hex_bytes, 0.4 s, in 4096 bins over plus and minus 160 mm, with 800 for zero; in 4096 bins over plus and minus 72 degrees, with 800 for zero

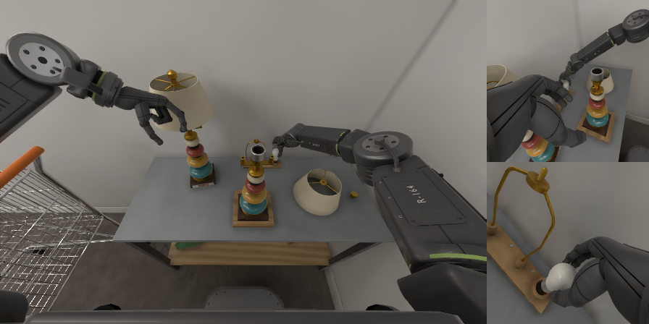R 166 558 570, 0 100 0, -22 0 98, 38, tips 13 12 105, 20 63 105, 5 62 105, -8 34 51, -18 33 46. L -165 233 296, 36 88 -32, -67 1 -75, 47, tips 12 -9 105, 20 -69 105, 5 -69 105, -8 -34 55, -18 -32 50. Base. Head 0 48. Camera 657, 0 74 67, 100 0 0

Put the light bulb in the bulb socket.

8037FF7E5800800800B8E7FE80C7F480080080080080080080180A7E77FC80E7E880080080080080080069E800800800800800800800800800800800800800800800800800800800800
